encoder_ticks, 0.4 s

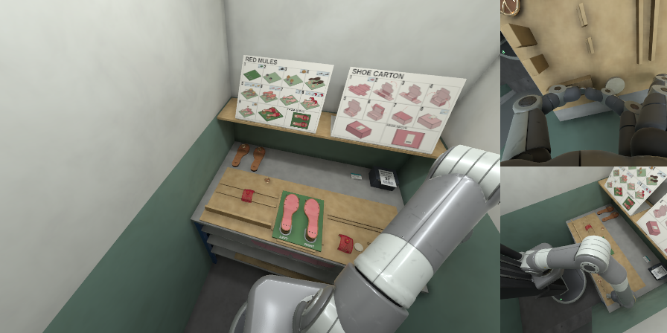R joints 38 53 -19 100 20 37 -56, 388 -440 838, 0 0 -100, 87 -49 0, 6, tips 0 -17 158, 30 121 161, 0 12 160, -30 119 162. Torso joints 840. Base. Camera 19 168 1709, 67 10 -73, 15 -99 0
2482,2649,1829,3189,2275,2471,1408,6,0,-17,158,30,121,161,0,12,160,-30,119,162,840,0,0,2048

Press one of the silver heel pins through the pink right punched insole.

2480,2643,1827,3191,2272,2475,1408,0,0,-15,157,30,118,162,0,10,159,-30,114,165,840,0,0,2048
